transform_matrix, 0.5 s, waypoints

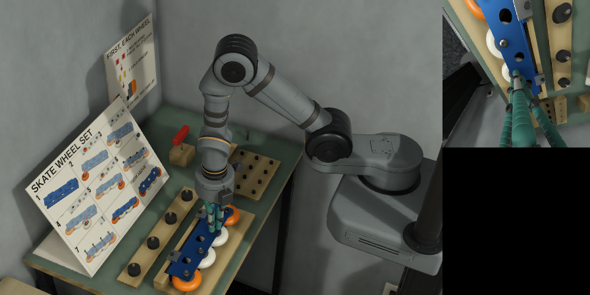R 453 147 67, 0 0 -100, 92 40 0, 8. Base. Camera -27 1135 1304, 32 -68 -66, -90 -43 1
matrix: -0.398 0.917 0.000 0.453 0.917 0.398 0.004 0.147 0.003 0.002 -1.000 0.067; gripper: 0.008
base: 0.000 0.000 0.000

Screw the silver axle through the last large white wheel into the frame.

matrix: 0.633 0.774 -0.007 0.453 0.774 -0.633 -0.004 0.147 -0.007 -0.003 -1.000 0.067; gripper: 0.000
